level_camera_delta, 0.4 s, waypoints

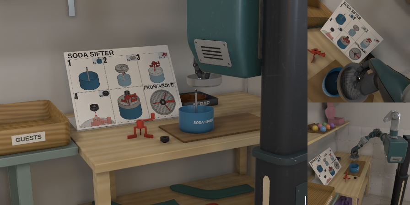R 165 271 1530, 0 100 0, -54 0 84, 13, tips 16 33 124, 24 61 125, 5 61 124, -10 43 56, -22 42 51. Base. Camera 466, -1 23 97, 100 3 0

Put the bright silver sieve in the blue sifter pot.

R470502487500487500487t500517494i498489496m500494497r500500500l500500500 B500500500
